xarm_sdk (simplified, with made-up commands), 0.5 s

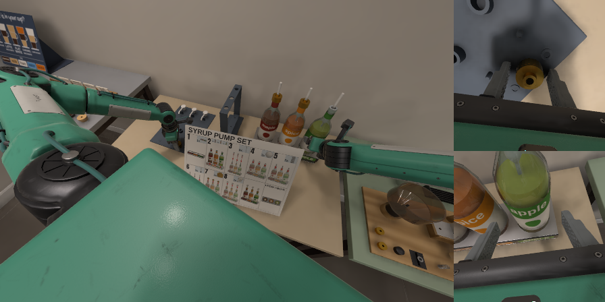R 670 -25 171, 74 22 -63, 28 -96 0, 90. L 392 551 24, 1 -1 -100, -75 -67 0, 54. Base. Head 35 54. Camera 114 44 692, 47 33 -82, 57 -82 0
right.set_servo_cartesian([669.8, -25.3, 170.8, -179.7, -50.7, 16.0])
right.set_gripper_position(696)
left.set_servo_cartesian([391.7, 550.7, 24.1, 179.8, -0.8, -48.2])
left.set_gripper_position(415)
base.move(0.0, 0.0, 0.0)
head.move(35.1, 54.4)

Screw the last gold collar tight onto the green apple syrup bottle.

right.set_servo_cartesian([669.6, -25.4, 170.2, -179.6, -50.6, 16.0])
left.set_servo_cartesian([390.9, 550.7, 20.5, 179.9, -0.8, -48.2])
left.set_gripper_position(106)
base.move(-0.1, 0.0, 0.0)
